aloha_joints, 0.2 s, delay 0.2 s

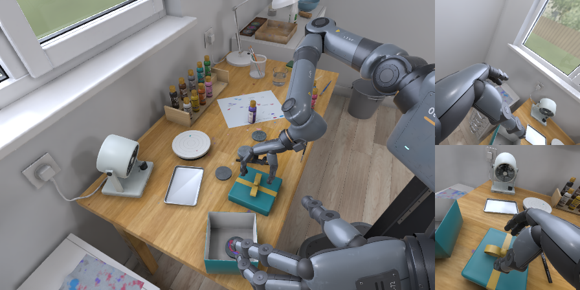R joints 16 91 -30 140 -145 67 -57, 445 -237 87, 31 32 -90, 71 -70 -1, 66, tips 16 6 124, 27 88 125, 6 88 125, -13 41 67. L joints 43 54 -7 113 -115 67 -95, 574 73 410, 25 -84 -47, -95 -30 3, 96, tips 17 13 122, 29 -106 124, 6 -107 125, -18 -107 121. Torso joints 573. Camera 686 202 727, -18 -68 -71, -95 30 -4
[0.747, 0.936, -0.113, 1.974, -2.014, 1.177, -1.651, 1.00, 0.017, 0.013, 0.122, 0.029, -0.106, 0.124, 0.006, -0.107, 0.125, -0.018, -0.107, 0.121, 0.272, 1.596, -0.527, 2.443, -2.536, 1.174, -1.003, 0.69, 0.016, 0.006, 0.124, 0.027, 0.088, 0.125, 0.006, 0.088, 0.125, -0.013, 0.041, 0.067, 0.573]

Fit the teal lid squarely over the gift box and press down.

[0.748, 0.936, -0.115, 1.973, -2.015, 1.176, -1.651, 1.00, 0.017, 0.013, 0.122, 0.029, -0.106, 0.124, 0.006, -0.107, 0.125, -0.018, -0.107, 0.121, 0.266, 1.580, -0.539, 2.440, -2.563, 1.179, -0.999, 0.68, 0.017, 0.005, 0.124, 0.027, 0.088, 0.125, 0.006, 0.089, 0.125, -0.013, 0.040, 0.067, 0.573]
